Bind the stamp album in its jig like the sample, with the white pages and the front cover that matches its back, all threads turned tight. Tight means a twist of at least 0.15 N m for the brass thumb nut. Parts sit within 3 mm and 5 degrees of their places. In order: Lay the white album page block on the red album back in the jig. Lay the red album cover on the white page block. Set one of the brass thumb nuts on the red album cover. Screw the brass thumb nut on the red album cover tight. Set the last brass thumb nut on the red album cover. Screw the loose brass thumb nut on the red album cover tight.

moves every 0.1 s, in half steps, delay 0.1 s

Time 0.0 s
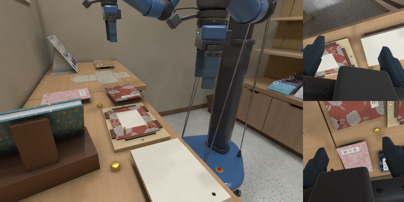C523 R459512445500600500536500407094e517478494 L537531355500600500492500400094e593483411

hold
R508508494496508502500 L504502501499508502500
R521520484492522504494 L510508501500520503496
R537538469484540510500 L517514501500534506500
R549556455474554515489 L524518502499548510493
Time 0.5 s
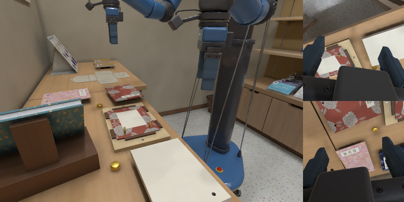C523 R462515443497600496524496403088e520479495 L538532355498600500481499402094e594484412

R561566447467564514500 L531524503498558512500
R566570444461572512494 L534526503497564513494
R574570444461576503500 L535526506494568513500
R579564447461576493495 L536528507494572513496
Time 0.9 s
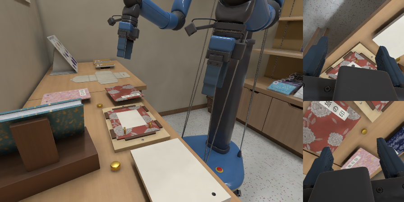C523 R475530431480595476476472407076e536490503 L545538355489599501440494420083e601488415

R590556450466578484500 L537530505491574513500
R599550455471578475494 L537530505490574515497
R605542460475578468500 L539530507487574515500
R609536461476578464494 L542530507486574514496
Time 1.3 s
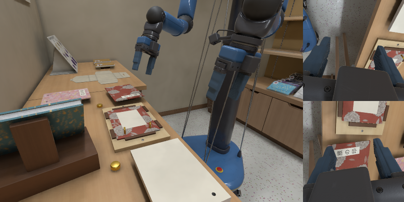C523 R496542420476591467426461446065e548494509 L553544357479598503408481465076e610492420

R612534464478576461500 L542530509484572515500
R612532464482576459495 L542530509483572517496
R610532463484578457500 L542530509481574516500
R609532461485578459494 L542530509480572517497
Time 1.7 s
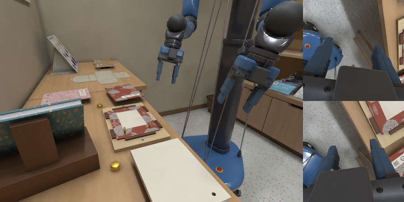C523 R520550412483592465402483503054e554495509 L563551359469595505407469521068e617495426

R610532460488578458500 L543530511479572519500
R612532458489578457496 L545530512476572519497
R603530462491574458500 L542528509474566518500
R592524466493566462500 L539524510477558517500
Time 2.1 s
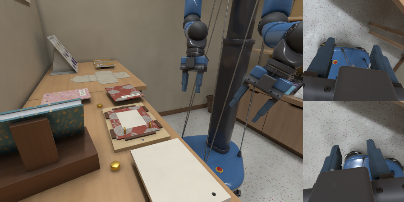C523 R545558403491593465420514558044e558494504 L572558361459591509438465570062e622497430

R573520473495552469500 L530518507481546513500
R548514480496536480500 L520514507488532508500
R525508489498520490500 L509508505493518505500
R507502495498508496497 L503502503
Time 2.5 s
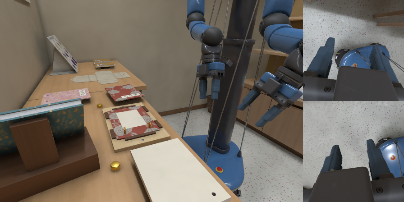C523 R559562398496593464449529581044e561492498 L578562362454588511466471589062e625497432

R500500500 L502500501498502499500
hold
hold
hold
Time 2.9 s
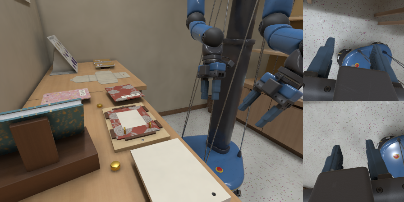C523 R559562398496593463451530582041e562492497 L578562363454588511467472590062e625497433

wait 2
B502501500
B506502500
B511503499
B515505499
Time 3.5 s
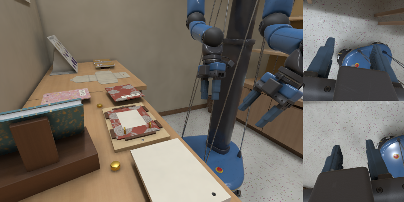C523 R559562397496593463451530582041e561492497 L578561362454588511467472590062e624497432

B519506499
B522507499
B525508498
B528509498
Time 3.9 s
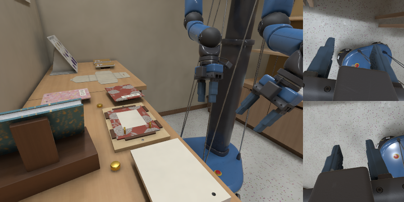C523 R554562390496593463451530582041e556492490 L573562355454588511467472590062e619497425

B531509498
B533510498
B535511498
B537512498
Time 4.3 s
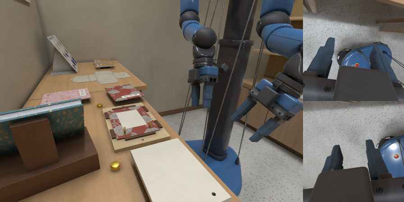C523 R545562379496593463452530582041e548492479 L564562344454588512468472590062e611497413

B538512498
B538512497
B538512497
B538512498
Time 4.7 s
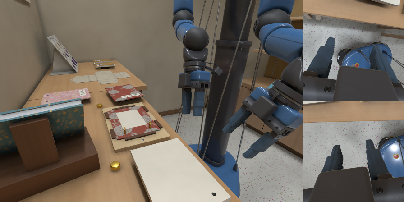C523 R534562365496593463452530583041e538492465 L553562329455588512469472591062e600497398

B538512498
B536511498
B535511498
B533510498
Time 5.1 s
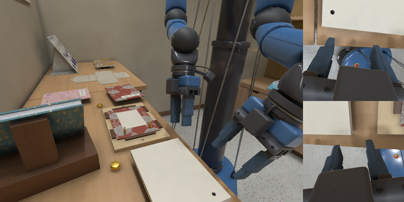C523 R523562351495593463453530583041e528492451 L541562315455588512469472591062e589497384

B530509498
B527508498
B524508498
B521507499
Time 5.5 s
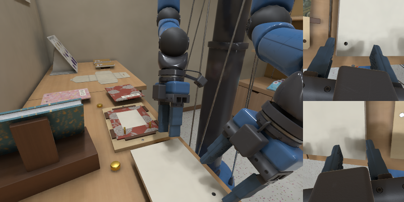C523 R514562339495593464453530583041e519492439 L532562304455588513470472591062e581497373

B517506499
B514504499
B509503499
B505502500
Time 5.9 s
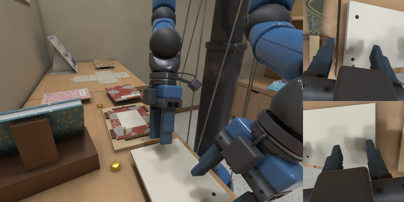C523 R509562333495593464454530583041e515492433 L527562297455588513470471591062e575497366

hold
hold
hold
hold
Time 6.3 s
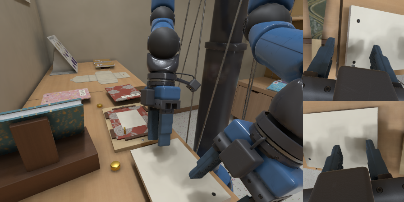C523 R508562332495593464454530583041e514492432 L526562296455588513470472591062e575497364

hold
R502506517500504500500 L496506518500504500500
R507514533500508500500 L495514535500506500500
R503524528 L494522531500506500500
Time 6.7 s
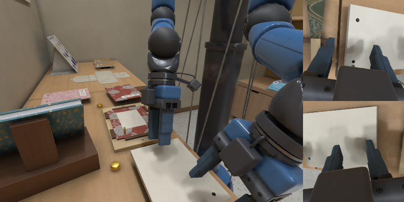C523 R508562333495593464455530584041e514492433 L526562298455588513471472592062e575497366

R497530513500502500500 L491528518
R496528499 L489528507
R497522490 L490524503
R501512486 L492514507
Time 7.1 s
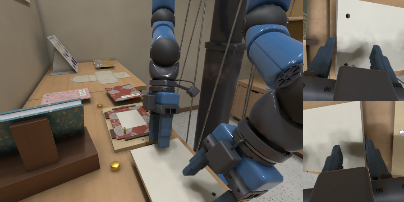C523 R508568337494593464457530585041e514493435 L524568302455588515474472592062e575497367

R503504487 L494504511
R505498491 L497498510500500500497
R505496494498500499500 L500500510502502501497
L498500509
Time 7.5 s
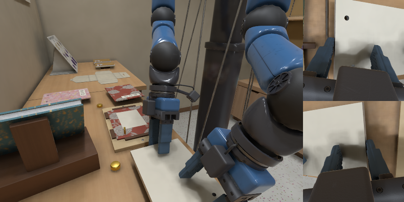C523 R508570335493593465457529586043e514492432 L523570303456589513473473592065e575498368

hold
hold
hold
hold
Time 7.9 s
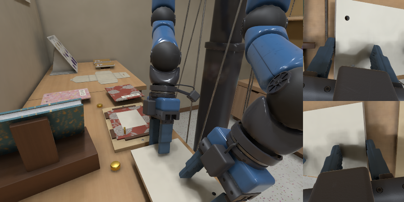C523 R508570336493594466458528586043e514492432 L523570303455589513474473593063e575498368

hold
R502474491 L498480509
R500454497 L496460515
R488448521 L485454539
R476454553 L470458570
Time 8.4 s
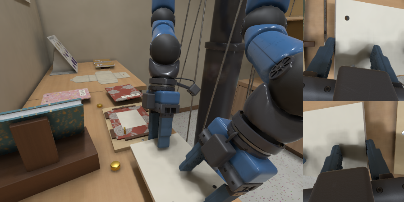C523 R508565336493594466457529586044e514493434 L522564304456589513474473593063e576498370

R462470580 L457474596
R454484596 L449490613
R449492603 L446496620
R450496601 L447498619
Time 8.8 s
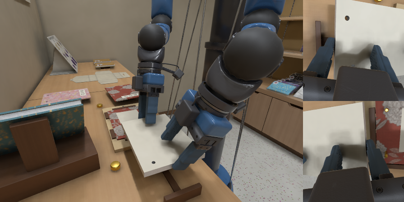C523 R499560356494594466457529586044e513497452 L513560324456589513473473593063e580498382

R452496600 L448500617
R452494600 L448498617
R452494600 L448498617
R452496600 L448498617
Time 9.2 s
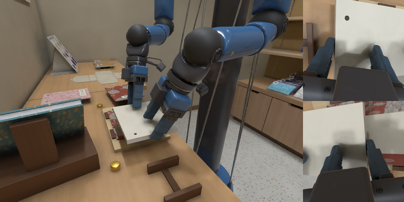C523 R487560380494594466457529586044e517498473 L502559347456589513473473593064e590497388

R454500591 L451500607
R462506574 L459508590
R478516541 L472520557
R491524511 L486526527
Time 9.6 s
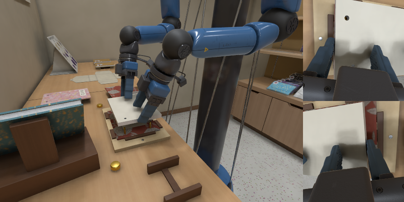C523 R478561399494594465457529586044e527496483 L493561367456589513473473593064e594497384

R500516497 L496516512
hold
L497498508504500501500
hold
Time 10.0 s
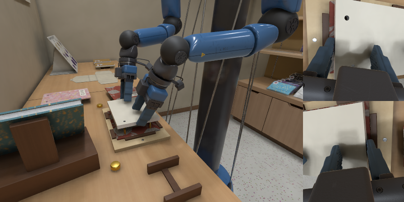C523 R478565400494594466457528586044e529495484 L492564368456589513473473592064e594497383

R501496493
hold
hold
R500502487 L495504503
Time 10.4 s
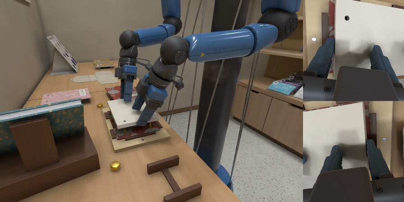C523 R478565401494594466457528586044e529495483 L492564368456589513473473592064e593497383

R498506486496500499500 L494508501
R500508487 L495508503
R502506491 L495508506
R502506491 L495508506
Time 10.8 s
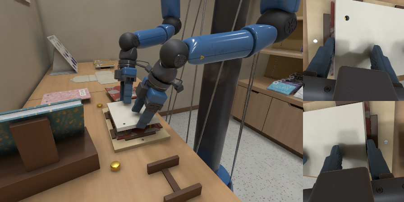C523 R477567400494594466458529586044e528496483 L492567368456589513473473592064e593497383

R502504491 L497506508
R502500491
hold
hold
R502506491 L496506505
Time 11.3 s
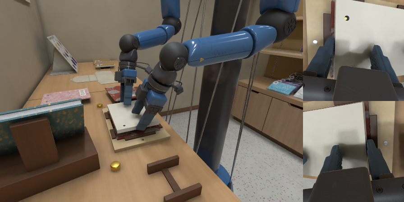C523 R477568400494594466458529586044e528496482 L492568368456589513473473592064e592497383

R501512493 L496514505
R498510496 L499514502
R497506500 L500508497
R496496505 L503496492503502500500
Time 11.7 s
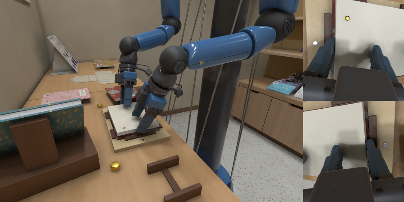C523 R477571400494594465458529586043e528496482 L492570367456589514473472592062e591497383

R497482510 L504482488
R497462510 L503462492
R498446506 L501446496
R499450502 L501450498
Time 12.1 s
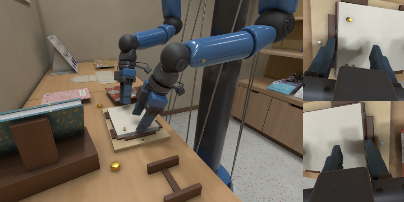C523 R476567401494593464457530585041e529495483 L493566366456589515474471592061e592497383

R500464500 L500464500
R500482500 L498482499
hold
hold
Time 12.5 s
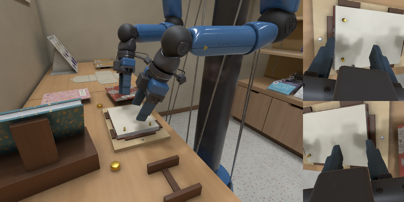C523 R476558402494593464457530585041e530495484 L493558365456589515474471592061e593497384

hold
B500500499
B500501492
B501502479
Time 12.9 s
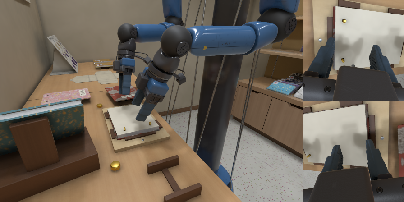C523 R476559402494593464458530585041e530495484 L492558365456589515474471592061e593497384

B501503463
B502505450
B503506440
B504506434
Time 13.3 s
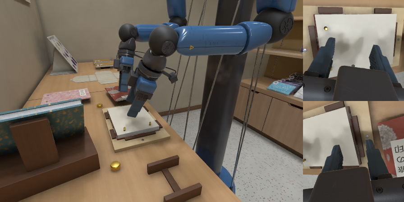C523 R473559411490593465469530590041e536495486 L485558373458589521486471595061e588497380

B503506431
B503506432
B503506435
B503505443
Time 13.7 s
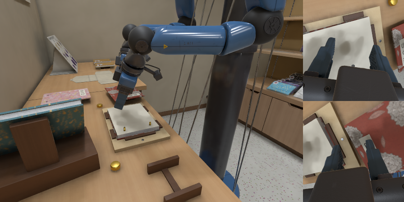C523 R471559427482593468488530595041e548495487 L474558387464589529506471596061e576497373

B502504454
B501503468
B500502483
L502498500
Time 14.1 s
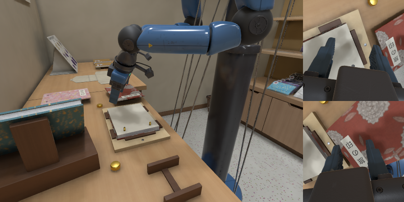C523 R471559437479593470500530595041e556495487 L469559397468589533518471594061e568497369

hold
hold
hold
hold
R507500507502516502504 L489500516500512498497
